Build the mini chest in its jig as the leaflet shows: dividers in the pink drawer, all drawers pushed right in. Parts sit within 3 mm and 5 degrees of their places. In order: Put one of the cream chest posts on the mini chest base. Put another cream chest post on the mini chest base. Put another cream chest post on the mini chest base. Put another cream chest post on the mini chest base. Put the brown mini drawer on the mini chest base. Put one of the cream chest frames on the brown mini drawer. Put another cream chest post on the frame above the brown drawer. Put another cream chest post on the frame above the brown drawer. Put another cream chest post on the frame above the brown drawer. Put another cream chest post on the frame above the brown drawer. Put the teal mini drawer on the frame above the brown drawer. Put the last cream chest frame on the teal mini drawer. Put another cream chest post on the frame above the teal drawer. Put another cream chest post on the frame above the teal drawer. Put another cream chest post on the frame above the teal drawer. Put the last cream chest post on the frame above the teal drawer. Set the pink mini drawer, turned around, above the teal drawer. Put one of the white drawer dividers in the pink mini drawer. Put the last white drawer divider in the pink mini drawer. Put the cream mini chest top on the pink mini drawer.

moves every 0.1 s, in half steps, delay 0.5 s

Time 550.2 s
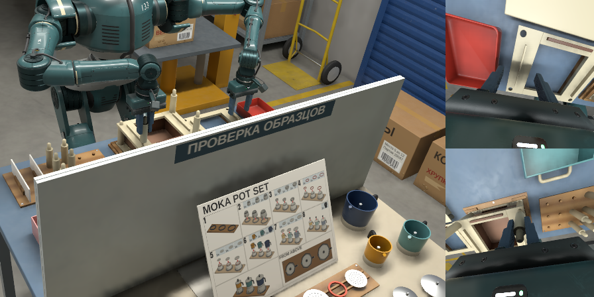C535 R474728579500600500417500444021e402677562 L553753666499600500419500442064e556675737

R500516500
hold
hold
R500504500500498500515
hold
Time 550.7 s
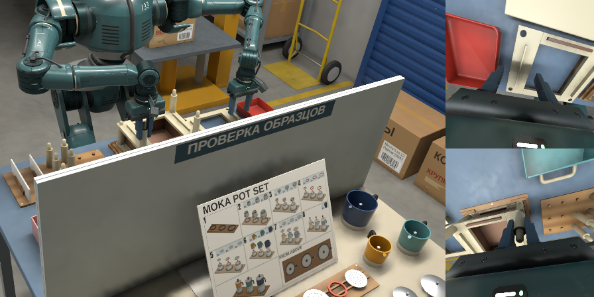C535 R474733578501600500417501444021e401680562 L553753666499600500419500442064e556675737

hold
hold
R500484500
R500460500
R494436498
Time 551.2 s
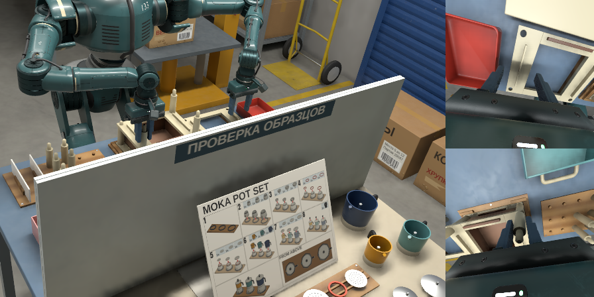C535 R474735578500600500418500443031e401681562 L553753666499600500419500442064e556675737

R482422498500500500497
R457438492
R424476484
R403512480
R398534479
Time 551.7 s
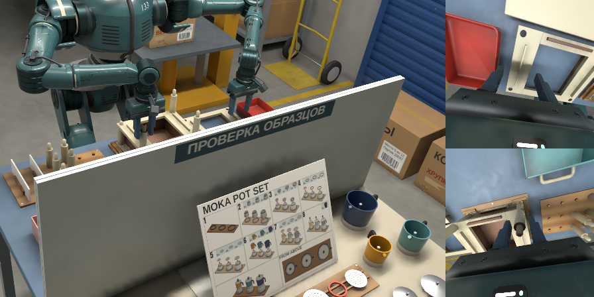C535 R474729578501600500418501443036e401679562 L553753666499600500419500442064e556675737

R401546481499500502500
R403552482
R404552481
R404550481e403500543
R414546485
